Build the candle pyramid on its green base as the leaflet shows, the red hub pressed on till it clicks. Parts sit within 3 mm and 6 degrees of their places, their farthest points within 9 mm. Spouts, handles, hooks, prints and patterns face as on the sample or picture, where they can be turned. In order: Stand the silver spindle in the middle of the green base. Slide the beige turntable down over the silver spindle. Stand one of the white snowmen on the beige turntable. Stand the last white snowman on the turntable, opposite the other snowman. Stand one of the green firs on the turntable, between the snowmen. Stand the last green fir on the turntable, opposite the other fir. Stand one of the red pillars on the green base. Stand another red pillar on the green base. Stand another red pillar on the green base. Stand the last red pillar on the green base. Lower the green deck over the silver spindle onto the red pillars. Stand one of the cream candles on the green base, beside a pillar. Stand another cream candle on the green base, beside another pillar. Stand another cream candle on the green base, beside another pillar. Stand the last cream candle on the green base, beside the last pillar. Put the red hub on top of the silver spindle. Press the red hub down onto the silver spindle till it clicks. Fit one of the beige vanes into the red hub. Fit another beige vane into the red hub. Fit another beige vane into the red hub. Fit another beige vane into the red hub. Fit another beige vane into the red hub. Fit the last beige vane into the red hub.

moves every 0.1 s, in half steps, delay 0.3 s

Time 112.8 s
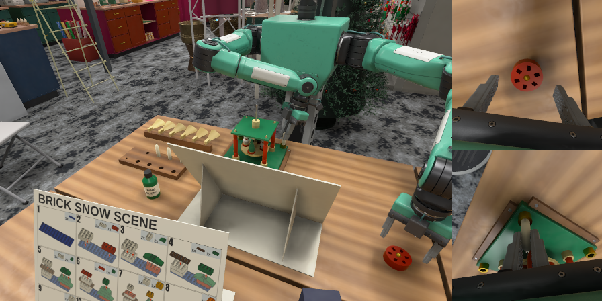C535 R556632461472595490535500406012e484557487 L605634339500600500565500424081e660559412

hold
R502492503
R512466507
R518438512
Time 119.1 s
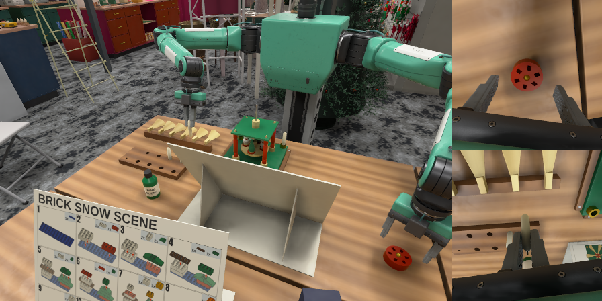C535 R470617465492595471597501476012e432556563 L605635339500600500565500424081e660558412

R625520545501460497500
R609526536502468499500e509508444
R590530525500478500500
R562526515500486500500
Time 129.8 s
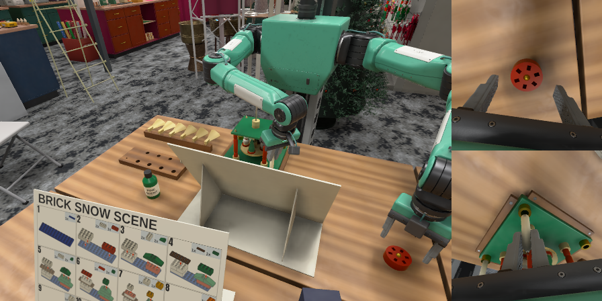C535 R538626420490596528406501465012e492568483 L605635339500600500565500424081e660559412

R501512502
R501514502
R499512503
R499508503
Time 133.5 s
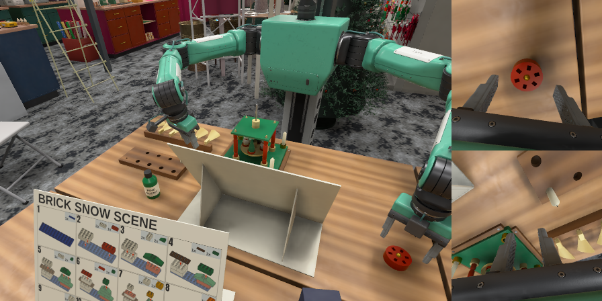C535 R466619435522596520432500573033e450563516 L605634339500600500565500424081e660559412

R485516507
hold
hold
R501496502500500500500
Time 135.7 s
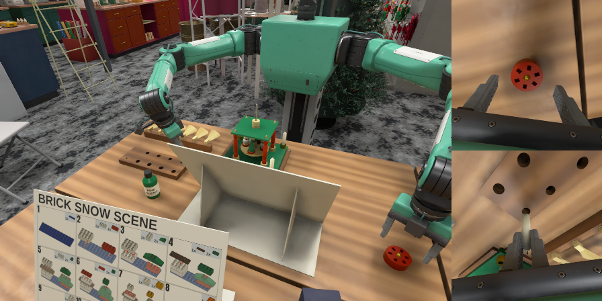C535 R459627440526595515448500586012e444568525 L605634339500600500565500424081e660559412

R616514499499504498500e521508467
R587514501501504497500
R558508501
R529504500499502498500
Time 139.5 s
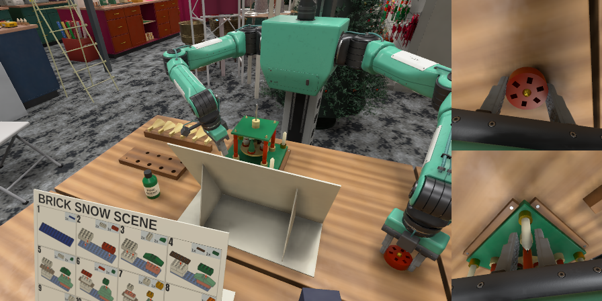C535 R495627438526595514452500588024e449568518 L604645338500600500565501424054e659565412

R439504564486458519500 L440428587500502500500
R455528584483450521500 L433438596
R476544595480446520500 L433444599e499470503
R490546590479452516500 L431448600e488468500
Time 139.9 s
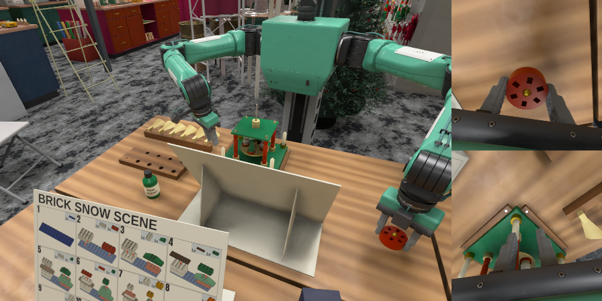C535 R486620441519597512441501581028e445565523 L599633346500600500565500424054e663557413

R495538577482460512500 L430448601500502500500
R495528558487472509500 L430448601
R497516540492482505500 L431450600
R499506520 L431450600e462468496
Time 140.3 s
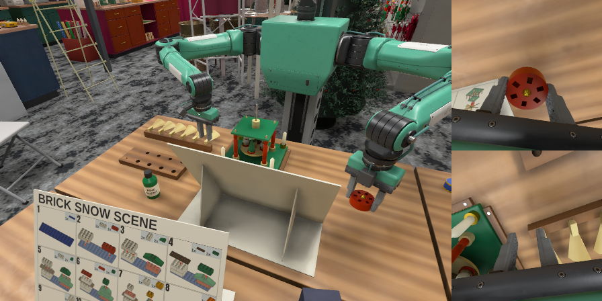C535 R479628459501600502416500554028e437566542 L585621367500600499564500423054e665550414

L431448600503502501500e455464496
L431448600e450468497
R501498502 L431450600e446472497
L431450600e438468500
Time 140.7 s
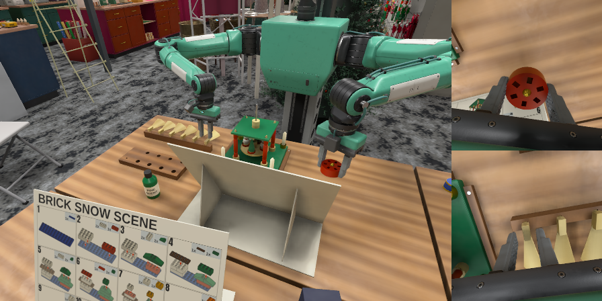C535 R478633468497600494409500541028e434567552 L570610388500600499563499423054e660544414

L431446600500502500500e435464502
L434448600e429464505
L435450597e424464509
L439456590501502502500e427468512
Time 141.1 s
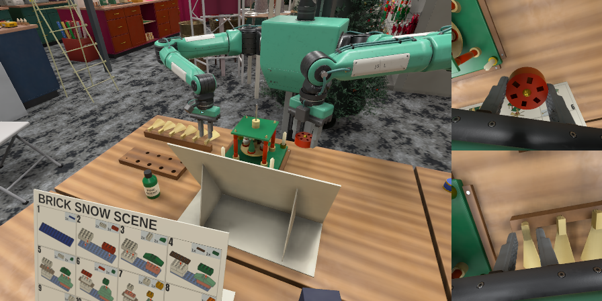C535 R478633468497600495409500541028e434567552 L554598411500600500563500422054e645535414

L446460578e432472513
L460470559500502500500
L474480541500502500500
L488490522
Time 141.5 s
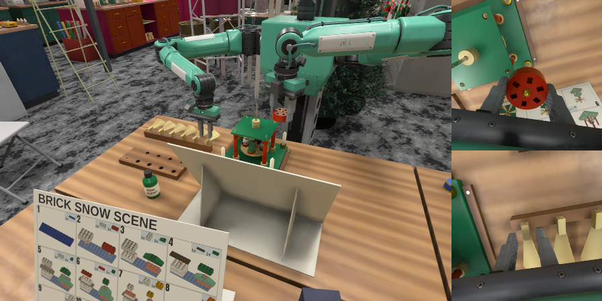C535 R478633468497600495409500541028e434567552 L541590429500600499562500421054e634529416

hold
hold
hold
hold
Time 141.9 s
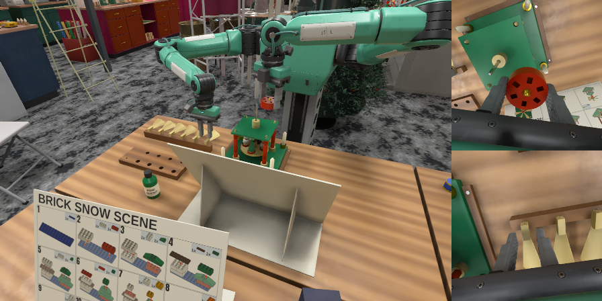C535 R478633468497600494409500541028e434567551 L535585438500600499561500421054e626525417

L503500501
R503500501 L504500499
hold
L504500499
hold
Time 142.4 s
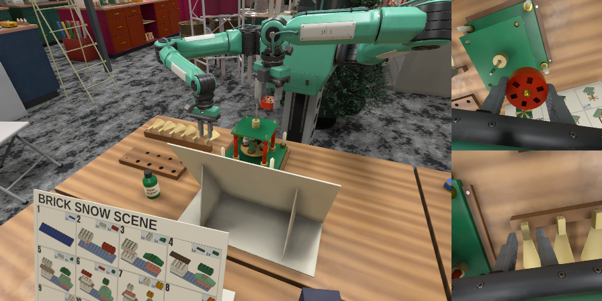C535 R478633468497600494409500541028e434567552 L535585439500600500561500420054e626525417

L503498501
L499498503
L493498514
L482498528
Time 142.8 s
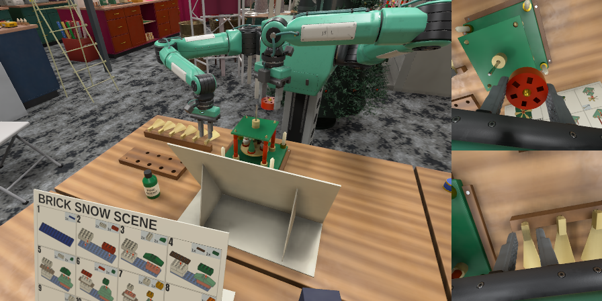C535 R478633468497600494409500541028e434567551 L535586438500600500561500420054e626526417

L472498542500502500500
L467500548e453492512
L471502543
L480504532
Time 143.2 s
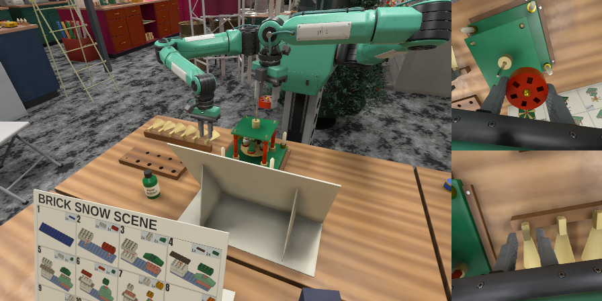C535 R478633468497600495409500541028e434567551 L532586443500600500560500420054e621525418

L491506515
L499508506
L503510501
L504512499
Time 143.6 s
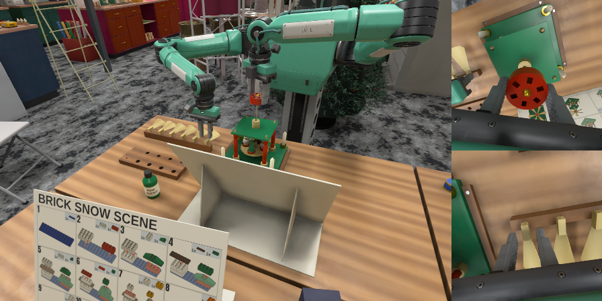C535 R478633468497600494409500541028e434567551 L527587450500600500560500420054e615524420

L503512501
L503510501
L503506501
hold
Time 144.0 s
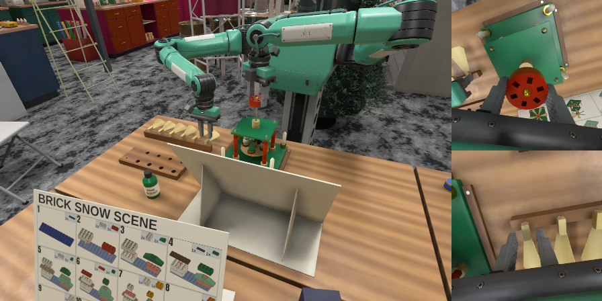C535 R478633468497600494409500541028e434567551 L527589450500600500560500420054e614525419

hold
hold
L501502502
L501506502500500500510
L503506501
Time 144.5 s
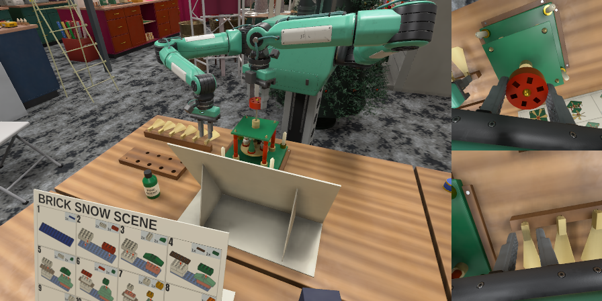C535 R478633468497600494409500541028e434567551 L527590450500600500560500420054e614526419

hold
hold
L504496502
L504486502
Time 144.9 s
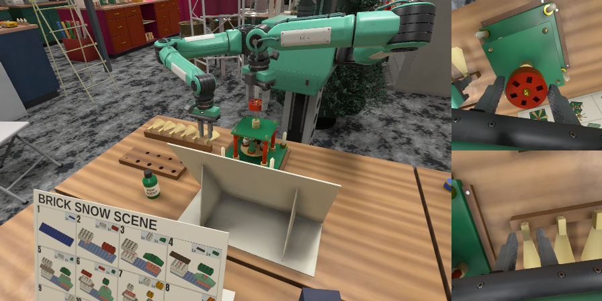C535 R478633468497600494409500541028e434567551 L526592450500600500560500420064e614527419

L503474501
L503470501
L504476502
L504486502
R502498499 L501494502
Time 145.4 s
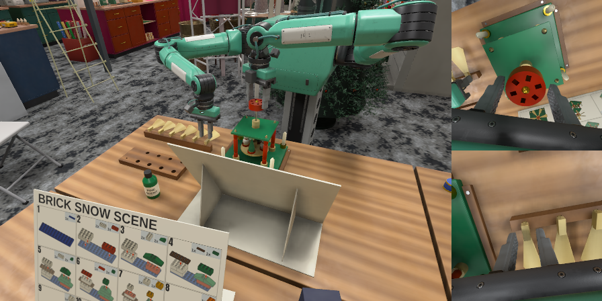C535 R478633468497600494409500541028e434567551 L527589450500600500560500420064e615526419

hold
L503498501500500500460
L503498501500500500460
L503498501501500502460
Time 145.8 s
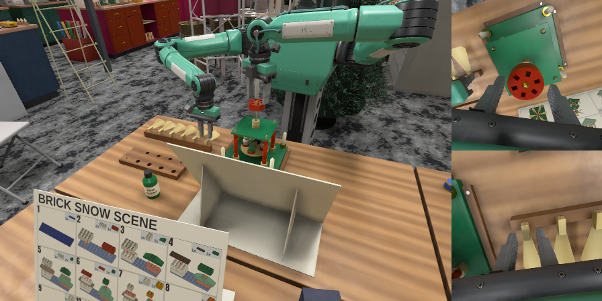C535 R478633468497600494409500541028e434567551 L527586450500600500560500420064e615524420

L503498501501500502476e499496503
L503500501500500500500e499496503
hold
hold
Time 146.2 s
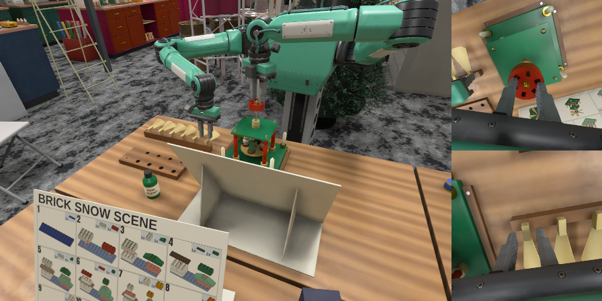C535 R478633468497600494409500541028e434567551 L527586450500600500560500420021e615524420

hold
L503508501
L503516501
L503522501
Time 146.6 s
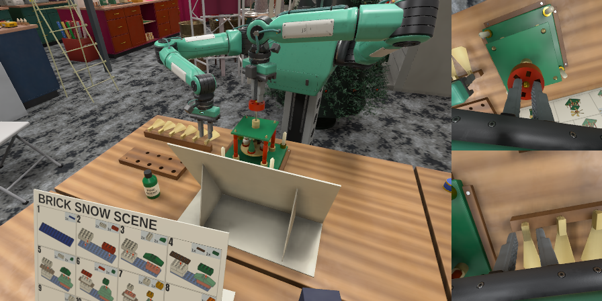C535 R478633468497600494409500541028e434567551 L527586450500600500560500420015e615524420

L503524501
L503534501
L503542501
L504544499502498499500
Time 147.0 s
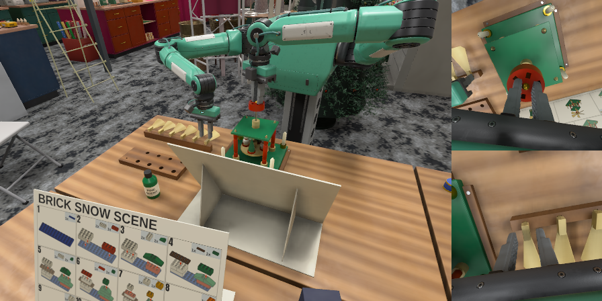C535 R478633468497600494409500541028e434567551 L527588450499600500560500420015e615524420

hold
hold
hold
R502510499
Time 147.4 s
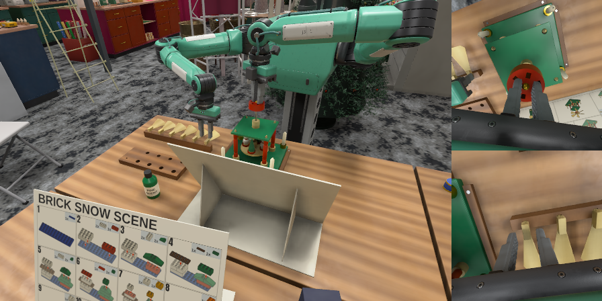C535 R478633468497600494409500541028e434568551 L527588450499600499561500421015e615525420

R503524501
R503530501
R502524499
R500516500
R500508500
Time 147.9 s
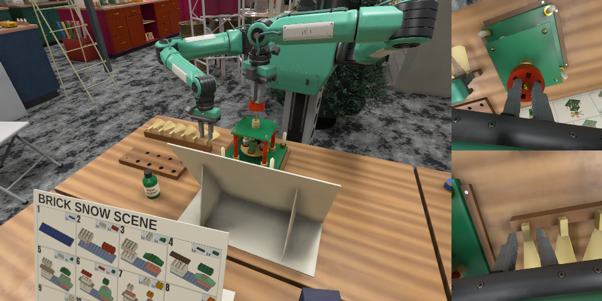C535 R479636469497600494409500541028e434570551 L527588450499600499561500421015e615525420

L503544501
R501500497500500500472
hold
hold
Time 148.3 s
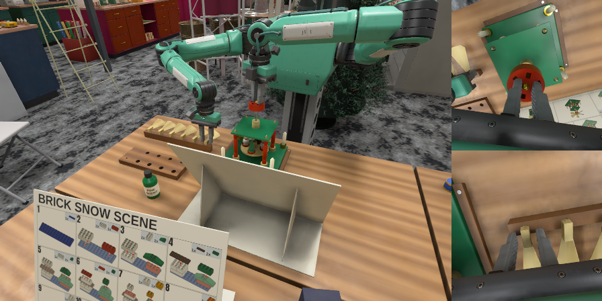C535 R479639469497600494409500541028e434571551 L527588450499600499561500421015e615525420

hold
L504540499
L504522499
R500496500 L504504499
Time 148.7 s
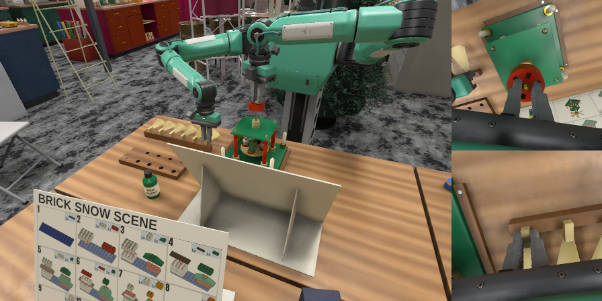C535 R479639468497600494409500541011e434571551 L527588450499600499561500421015e614525420

R500476500e498482501 L503500501
R504446502 L503498501
R513412501498508501500 L505486504
R527394497498520501500 L508472502498502501500
R541386493500532500500 L528458496498506501500e527482501
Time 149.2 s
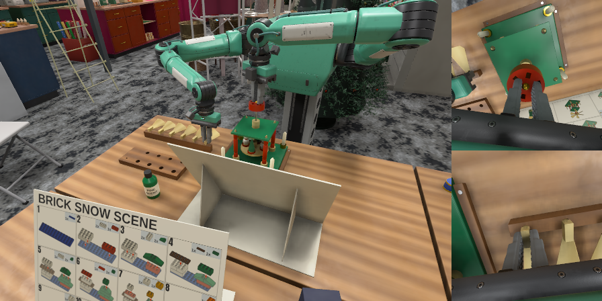C535 R479638468498600495409500541011e434570551 L527588450500600500561500421015e615525420

R552382488502540499500 L558452486500510500540e557482496
R560380482502546499500 L593460475500512500540e593494489
R563380480502550499500e527434439 L618474469501514502540e620508486
R570386479502554499500e535430437 L633484466500516500526e632518490
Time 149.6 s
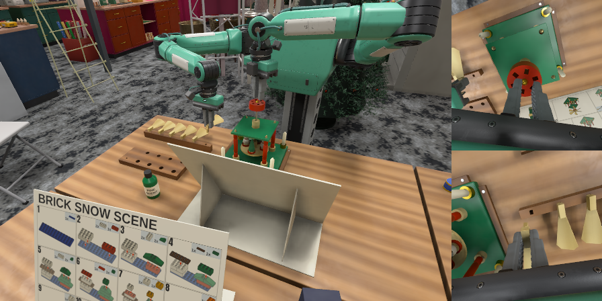C535 R483618468497600494415500553011e434561549 L529583450500600500559500419015e618523420

R573390476503558498500e541430435 L634488468500514500500e635524498
R581404471502564496500 L633492466502512499500e635534505
R591418464501570497500 L631492467501512497500e636536514
R604446454501574497500 L633492466499512498500e633542525
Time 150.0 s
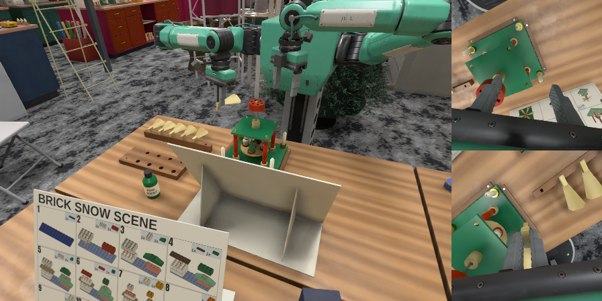C535 R496592464496600497440500580011e440547537 L551576443499600500551500414070e642523418

R606474450499576496500 L631494467499512498500e629548533
R595498455498572497500 L622494468499512498500e616548539
R574512464498566497500 L605494475501510497500e597544539
R546518479498552497500 L579494482501508497500
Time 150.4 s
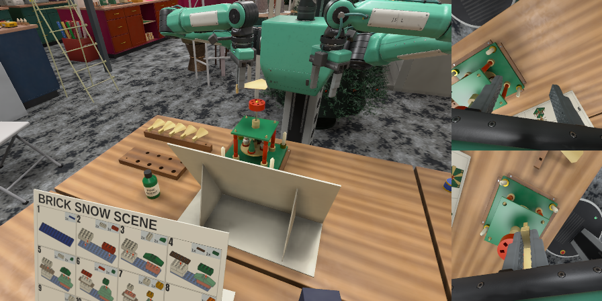C535 R518575454498600500492500600011e456532517 L583574435499600499542500409070e678533423

R521518491498538497500 L553494489
R506512498499520498500 L526496495499502498500
hold
hold
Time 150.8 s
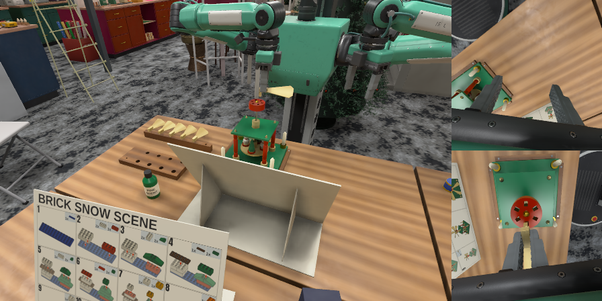C535 R533577447499600500535500594011e464529509 L603573429499600500536500407070e694541431

hold
L499498503
hold
R498498504 L498496504
R496498505 L496496505
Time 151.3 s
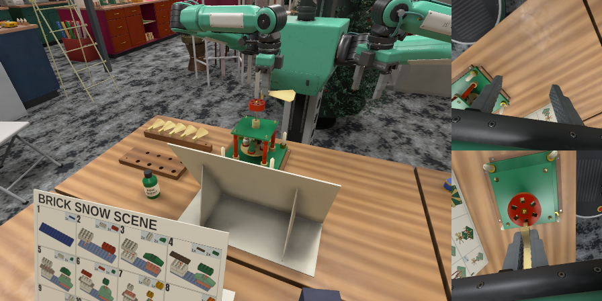C535 R533578447500600500540500592011e464530509 L605573429500600500535500406070e695541431

hold
hold
hold
R504510502496500501500
R504520502494500502500
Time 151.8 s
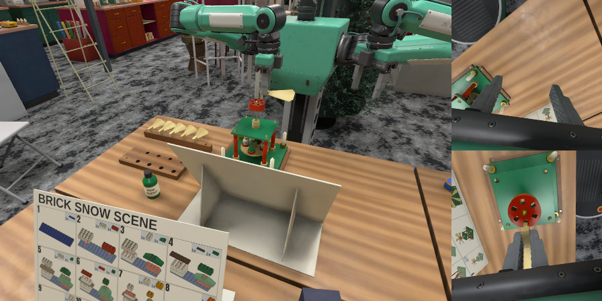C535 R533578447500600500540500592011e464530509 L605573429500600499535500406070e695541431

R502520503
R499516503
R499514503
R499514503
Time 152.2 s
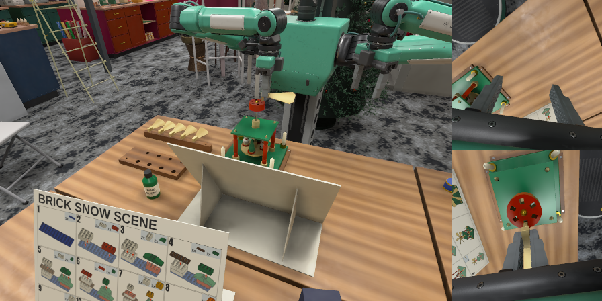C535 R533581447499600497540503592011e463530509 L605573429500600499535500406070e695541431

hold
hold
hold
R498512501
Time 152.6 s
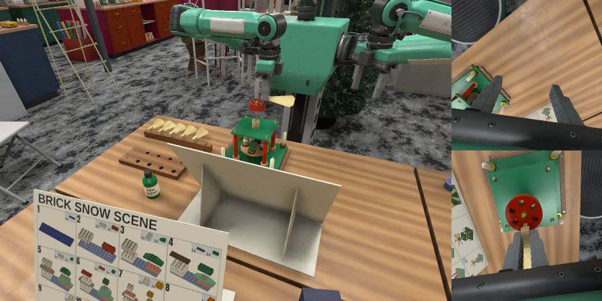C535 R533583447499600497540503592011e463532509 L605573429499600499535500406070e695541431

R498520501
R497526502
R498526504
R498520504
hold
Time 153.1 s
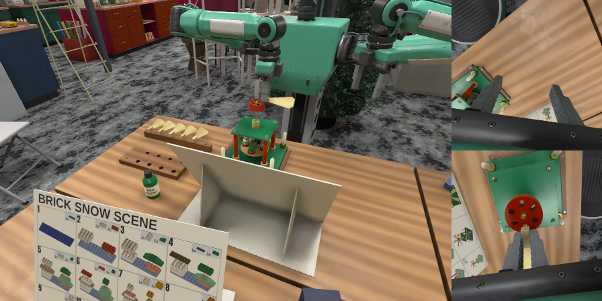C535 R533585447499600497540503592011e463533509 L605573429499600499535500406070e695541431

L498500501
hold
R498516504
R498510504500502500500
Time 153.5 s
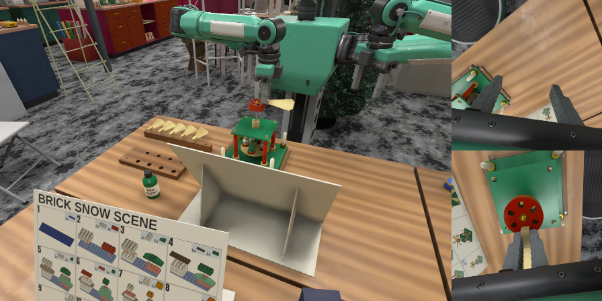C535 R533586447499600497540503592011e463533508 L605573429499600499535500406070e695541431

R499502503
R498502501502502499500
R499500503502502499510
R501500504500500500507
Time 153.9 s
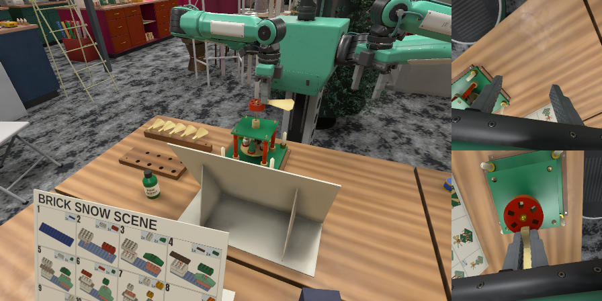C535 R533586447498600497541503591011e463533509 L605573429500600500535500406070e695541431

hold
hold
R499496503
R499480503
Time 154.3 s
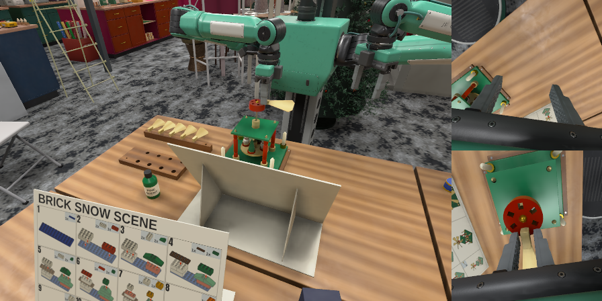C535 R533586447499600498541503591018e463533508 L605573429500600499535500406070e695541431

R495462503500498500500
R478460510500484500500
R452470517500466500500
R420492528501444502500
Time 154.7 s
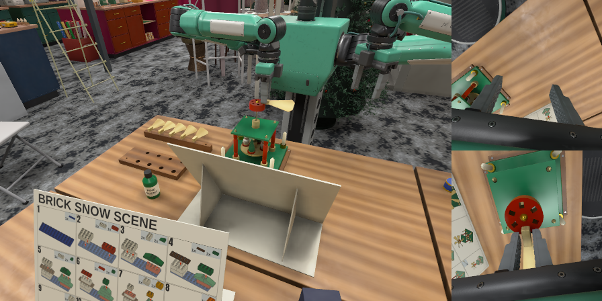C535 R533584447499600498541503591018e463532509 L605573429500600500535500406070e695541431

R399516535501428502510
R390546540502424503500
R394570543501426504500
R401584543501432504500
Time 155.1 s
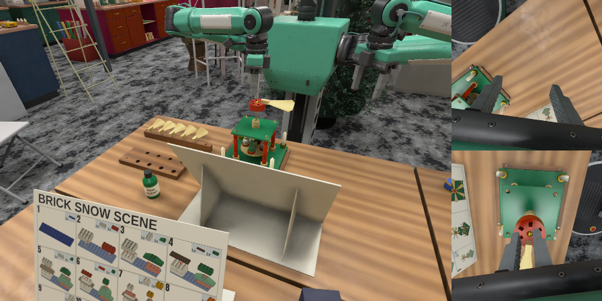C535 R521580451499600498511503599018e457533515 L605573429499600500535500406070e695541431

R407590544501436504500
R410594544499440503500e456558579
R411596543499442503500e463554579
R413598542499444503500e469550580
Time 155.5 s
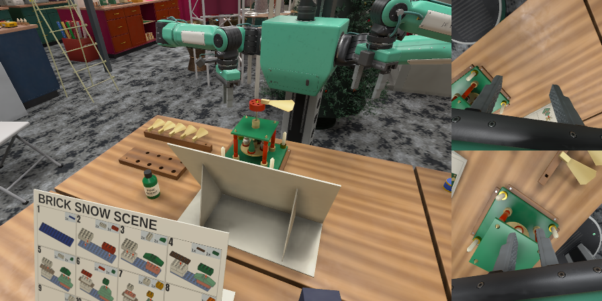C535 R496598460497600497455502589028e440548535 L605573429499600500535500406070e695541431

R415598541499444503500
R422588539499450503500
R432576535499456503500
R448556527499468503500
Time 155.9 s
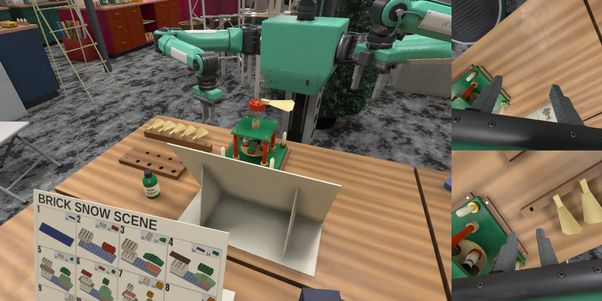C535 R478619469498600495423501563028e433559552 L605573429500600500535500406070e695541431

R464536518498478501500
R484516508498488501500
R495504503
hold
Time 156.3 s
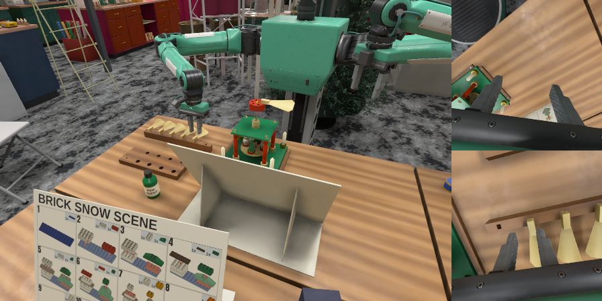C535 R466632474498600494409501542028e432565563 L604573429500600499535500406070e695541431

hold
hold
hold
R503498501
hold
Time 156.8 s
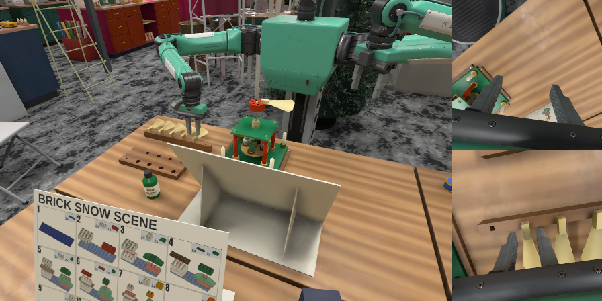C535 R465633474497600494409500541028e431565563 L605573429500600499535500406070e695541431

R502498499
hold
hold
R501512504500502500500
R501526504
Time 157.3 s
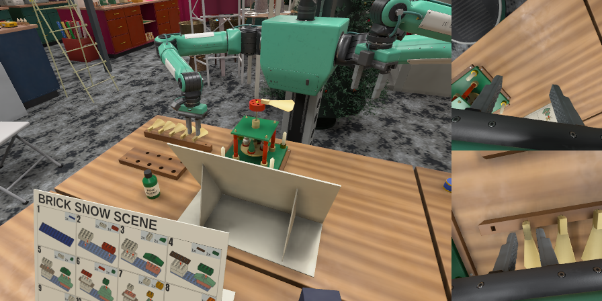C535 R465633474497600494409500541028e432565563 L605573429500600499535500406070e695541431

R501530504
R499524503
R501516502
R501508502
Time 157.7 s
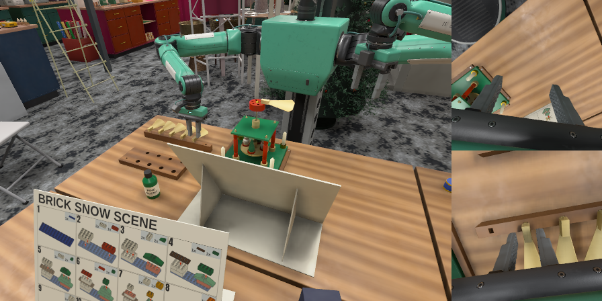C535 R465637474497600494409500541028e432567563 L605573429500600499535500406070e695541431

R501502502
R500500500498500501472
hold
hold
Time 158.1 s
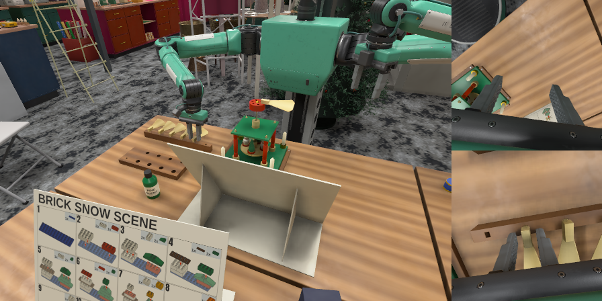C535 R465639474497600494409500541028e432568562 L605573429500600499535500406070e695541431

R499498503
R499494503
R502472503e501486497
R505446504e498472501
